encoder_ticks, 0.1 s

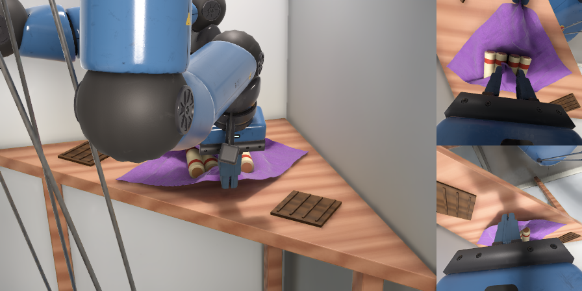R joints -17 -22 111 9 -71 -26, 344 -101 810, 25 23 -94, -66 75 0, 2. L joints -32 9 86 1 -92 73, 438 -9 828, 4 -4 -100, -66 75 -5, 33. Torso joints 750. Base. Camera -399 -599 1243, 76 53 -39, 56 -83 -3
1850,1800,3307,2146,1243,1756,2,1687,2146,3031,2056,1001,2881,33,750,0,0,2048

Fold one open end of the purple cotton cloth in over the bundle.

1833,1825,3309,2131,1203,1781,0,1715,2066,3140,2062,987,2854,50,750,0,0,2048
